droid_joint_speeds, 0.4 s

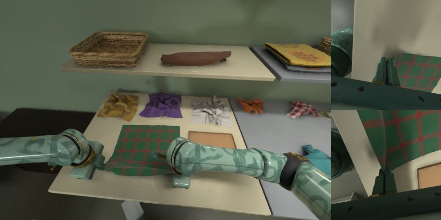R joints 54 18 -83 122 93 -131 51, 305 -25 898, 12 0 -99, 99 2 12, 2. L joints 65 72 -94 139 76 -87 9, 300 277 896, 13 0 -99, 99 1 13, 2. Torso joints 372. Base. Head 6 46. Camera 135 8 1410, 69 7 -72, 10 -99 0

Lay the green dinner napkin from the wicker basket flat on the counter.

[-0.13, 0.01, -0.09, 0.02, -0.11, 0.07, 0.02, 0.97, -0.16, 0.00, -0.09, 0.01, -0.17, 0.06, 0.05, 0.97, 0.000, 0.000, 0.000, 0.000, 0.00, 0.00]
